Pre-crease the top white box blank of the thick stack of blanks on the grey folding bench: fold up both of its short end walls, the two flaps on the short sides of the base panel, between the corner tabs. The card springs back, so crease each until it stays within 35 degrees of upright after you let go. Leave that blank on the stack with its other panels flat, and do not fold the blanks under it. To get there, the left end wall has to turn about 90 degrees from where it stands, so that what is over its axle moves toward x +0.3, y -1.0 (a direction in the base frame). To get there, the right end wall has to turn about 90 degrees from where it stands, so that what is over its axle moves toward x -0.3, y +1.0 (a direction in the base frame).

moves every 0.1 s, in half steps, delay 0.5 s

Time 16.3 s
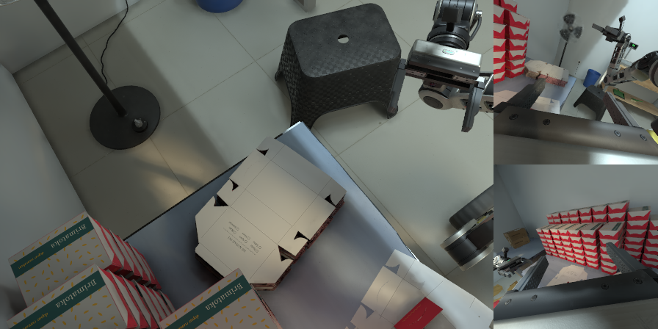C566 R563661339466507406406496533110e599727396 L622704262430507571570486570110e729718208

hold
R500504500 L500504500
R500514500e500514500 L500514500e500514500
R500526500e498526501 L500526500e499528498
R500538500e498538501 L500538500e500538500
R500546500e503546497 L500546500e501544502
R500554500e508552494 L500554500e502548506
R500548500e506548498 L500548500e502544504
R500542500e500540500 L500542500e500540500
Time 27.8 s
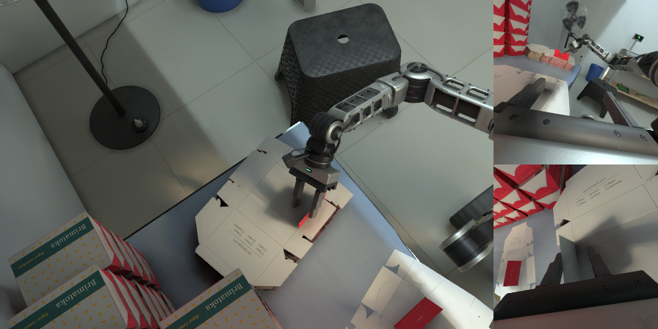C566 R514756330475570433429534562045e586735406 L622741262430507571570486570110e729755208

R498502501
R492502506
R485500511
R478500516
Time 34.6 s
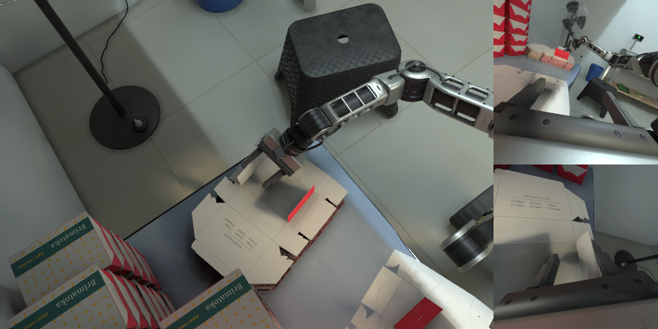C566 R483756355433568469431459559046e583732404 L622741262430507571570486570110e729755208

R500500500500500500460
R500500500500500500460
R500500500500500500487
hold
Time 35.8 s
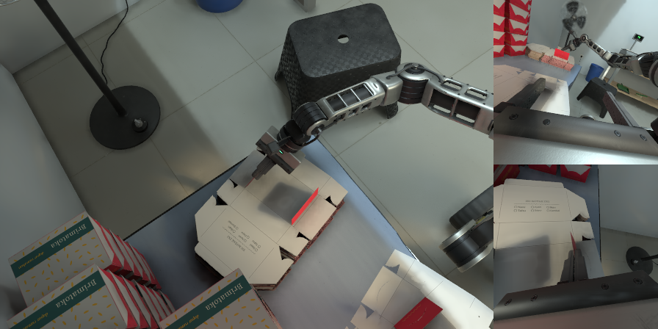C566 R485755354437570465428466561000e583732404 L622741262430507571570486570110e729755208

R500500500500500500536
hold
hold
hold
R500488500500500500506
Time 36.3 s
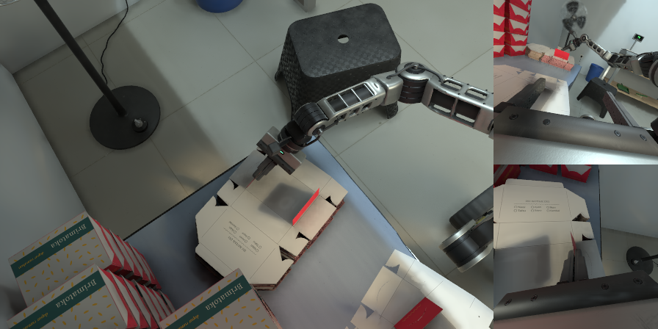C566 R485755354437570465428466561029e583732404 L622741262430507571570486570110e729755208

R500468500
R504448500499500498518
R513432499496500495500
R523422499492500490522
R539416499491500489500
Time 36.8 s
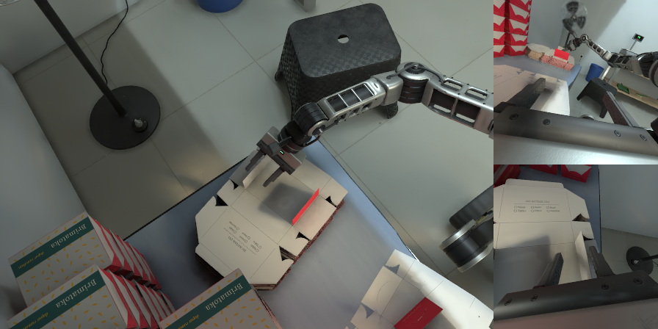C566 R485755354437570465428466561056e583732404 L622741262430507571570486570110e729755208

R546424500492500490514
R544438501492500492500
R530462500495500493500
R513484499
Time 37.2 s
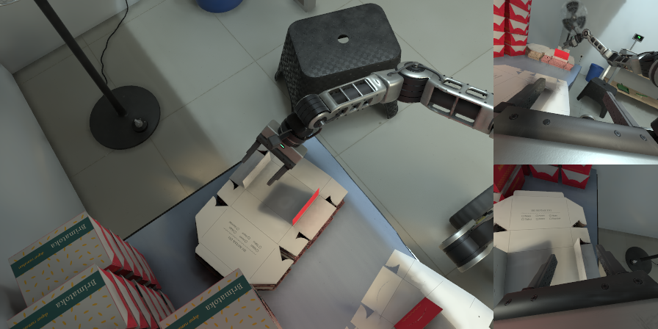C566 R487743353439571464428469562088e581728403 L622741262430507571570486570110e729755208

hold
hold
hold
R500500500
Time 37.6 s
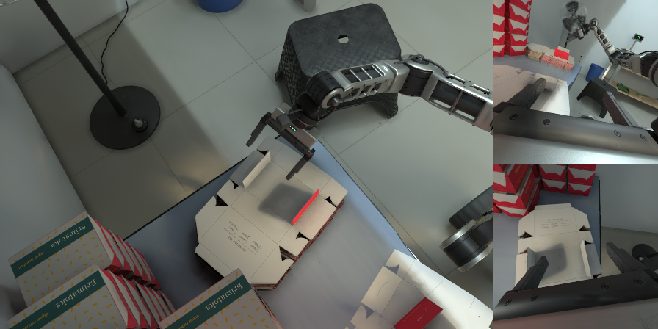C566 R496727354444573459426479564110e582724405 L622741262430507571570486570110e729755208

hold
hold
hold
hold
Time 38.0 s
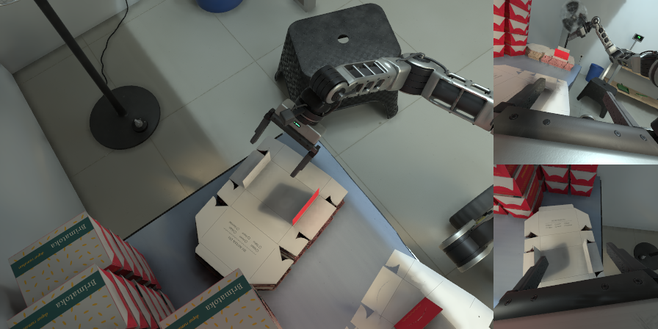C566 R497727354445573459426479563110e582724405 L622741262430507571570486570110e729755208

hold
hold
hold
hold
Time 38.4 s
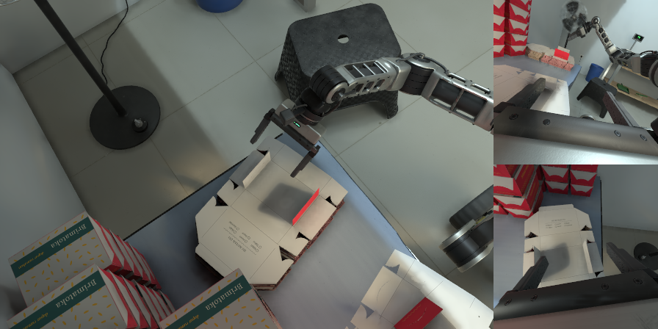C566 R497727354445573459426479563110e582724405 L622741262430507571570486570110e729755208

hold
hold
hold
hold
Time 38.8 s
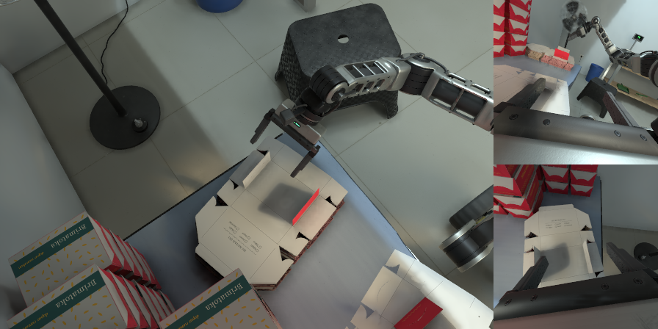C566 R497727354445573459426479563110e582724405 L622741262430507571570486570110e729755208

done
